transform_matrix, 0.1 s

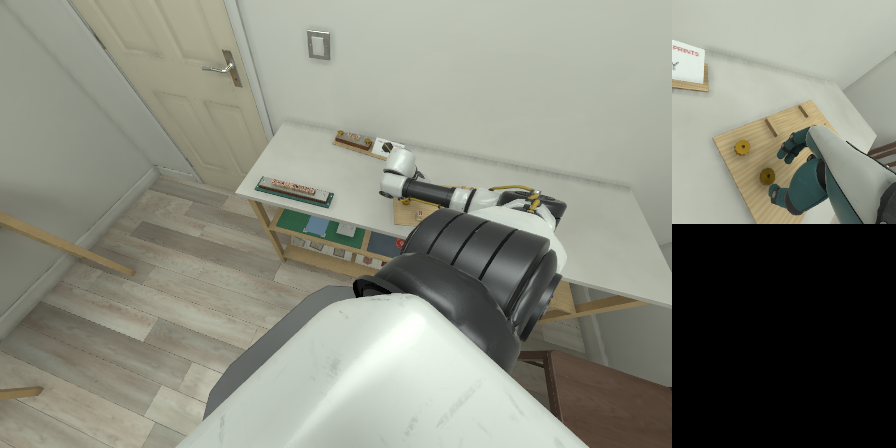R 241 -605 63, 0 1 -100, -38 -92 -1, 36, tips 15 21 124, 24 72 125, 7 73 125, -10 40 66, -22 39 60. Base. Head -43 58. Camera 42 -53 708, 38 -35 -85, -68 -73 0
matrix: 0.925 -0.381 0.001 0.241 -0.381 -0.925 0.006 -0.605 -0.001 -0.006 -1.000 0.063; gripper: 0.036; thumb: 0.015 0.021 0.124; index: 0.024 0.072 0.125; middle: 0.007 0.073 0.125; ring: -0.010 0.040 0.066; little: -0.022 0.039 0.060
base: 0.000 0.000 0.000
head: -0.746 1.018

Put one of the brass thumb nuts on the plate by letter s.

matrix: 0.925 -0.381 0.001 0.241 -0.381 -0.925 0.006 -0.606 -0.001 -0.006 -1.000 0.050; index: 0.024 0.072 0.126
